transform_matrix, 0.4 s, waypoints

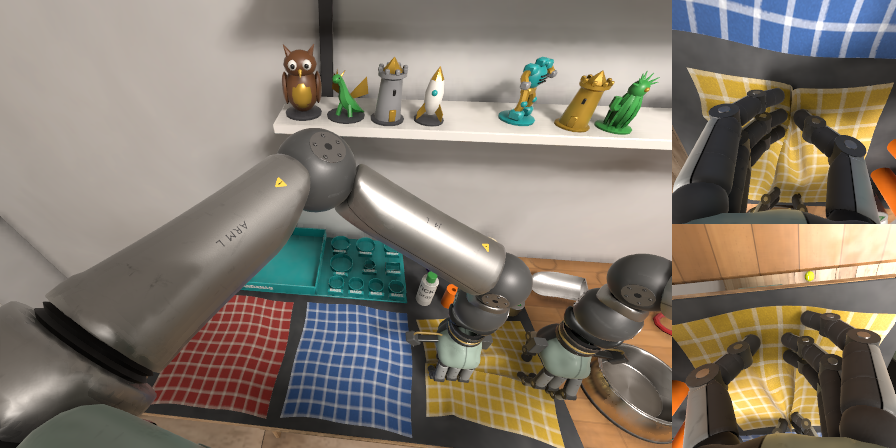R 466 -295 18, -1 0 -100, -98 -20 1, 22, tips 0 -35 145, 23 26 147, 0 5 147, -23 5 147. L 426 -116 19, 0 -1 -100, 98 20 -1, 6, tips 0 20 146, 23 -9 147, 0 -4 147, -23 -4 147. Base. Camera 133 24 651, 69 22 -69, 31 -95 0
right matrix: 0.204 -0.979 -0.012 0.466 -0.979 -0.204 0.000 -0.295 -0.002 0.012 -1.000 0.018; gripper: 0.022; thumb: 0.000 -0.035 0.145; index: 0.023 0.026 0.147; middle: 0.000 0.005 0.147; ring: -0.023 0.005 0.147
left matrix: -0.203 0.979 -0.004 0.426 0.979 0.203 -0.006 -0.116 -0.005 -0.005 -1.000 0.019; gripper: 0.006; thumb: 0.000 0.020 0.146; index: 0.023 -0.009 0.147; middle: 0.000 -0.004 0.147; ring: -0.023 -0.004 0.147
base: 0.000 0.000 0.000

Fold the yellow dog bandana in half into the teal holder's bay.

right matrix: 0.205 -0.979 -0.014 0.467 -0.979 -0.205 0.001 -0.295 -0.004 0.014 -1.000 0.016; gripper: 0.000; thumb: 0.000 0.000 0.132; index: 0.023 0.006 0.140; middle: 0.000 -0.014 0.137; ring: -0.023 -0.014 0.137
left matrix: -0.202 0.979 -0.013 0.424 0.979 0.202 -0.005 -0.116 -0.002 -0.014 -1.000 0.015; gripper: 0.000; thumb: 0.000 0.010 0.145; index: 0.023 -0.001 0.146; middle: 0.000 0.000 0.147; ring: -0.023 -0.001 0.147
